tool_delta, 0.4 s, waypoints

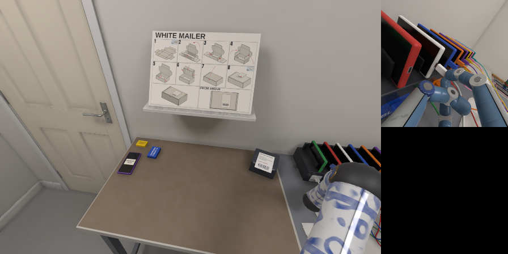R 696 611 466, 90 -1 44, 44 2 -90, 15, tips 0 28 100, 7 6 145, -7 6 144. Base. Camera 720, 0 60 80, 100 0 0

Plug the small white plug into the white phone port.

R500498503524499499485t500500500i495496497m505497497
